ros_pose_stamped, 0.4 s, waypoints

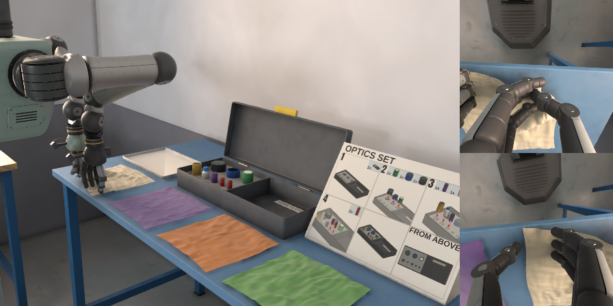R 309 -6 30, -1 2 -100, 8 100 2, 49, tips 0 -34 145, 23 32 147, 0 33 147, -23 32 147. L 322 149 36, 0 -1 -100, 8 100 -1, 0, tips 0 -3 139, 23 5 140, 0 -14 148, -23 6 140. Base. Camera -426 -1441 647, 66 69 -30, 73 -69 2
right_pose: {position: {x: 0.3094, y: -0.0056, z: 0.0296}, orientation: {x: -0.038, y: -0.999, z: -0.008, w: 0.004}}
right_gripper: {position: 0.0490}
right_thumb: {thumb_x: 0.0000, thumb_y: -0.0340, thumb_z: 0.1449}
right_index: {index_x: 0.0230, index_y: 0.0324, index_z: 0.1466}
right_middle: {middle_x: 0.0000, middle_y: 0.0327, middle_z: 0.1468}
right_ring: {ring_x: -0.0230, ring_y: 0.0321, ring_z: 0.1466}
left_pose: {position: {x: 0.3222, y: 0.1489, z: 0.0364}, orientation: {x: -0.041, y: -0.999, z: 0.006, w: 0.002}}
left_gripper: {position: 0.0000}
left_thumb: {thumb_x: 0.0000, thumb_y: -0.0025, thumb_z: 0.1390}
left_index: {index_x: 0.0230, index_y: 0.0053, index_z: 0.1404}
left_middle: {middle_x: 0.0000, middle_y: -0.0142, middle_z: 0.1482}
left_ring: {ring_x: -0.0230, ring_y: 0.0061, ring_z: 0.1405}
base: {forward: 0.0000, left: 0.0000, turn_left: 0.000}

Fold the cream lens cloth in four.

right_pose: {position: {x: 0.3145, y: -0.0001, z: 0.0303}, orientation: {x: -0.038, y: -0.999, z: -0.003, w: 0.003}}
right_gripper: {position: 0.0503}
right_thumb: {thumb_x: 0.0000, thumb_y: -0.0343, thumb_z: 0.1444}
right_index: {index_x: 0.0230, index_y: 0.0334, index_z: 0.1466}
right_middle: {middle_x: 0.0000, middle_y: 0.0325, middle_z: 0.1463}
right_ring: {ring_x: -0.0230, ring_y: 0.0329, ring_z: 0.1467}
left_pose: {position: {x: 0.3248, y: 0.1533, z: 0.0457}, orientation: {x: -0.041, y: -0.999, z: 0.006, w: 0.002}}
left_thumb: {thumb_x: 0.0000, thumb_y: -0.0166, thumb_z: 0.1301}
left_index: {index_x: 0.0230, index_y: 0.0066, index_z: 0.1405}
left_middle: {middle_x: 0.0000, middle_y: 0.0087, middle_z: 0.1393}
left_ring: {ring_x: -0.0230, ring_y: 0.0076, ring_z: 0.1399}
base: {forward: -0.0001, left: 0.0001, turn_left: 0.000}
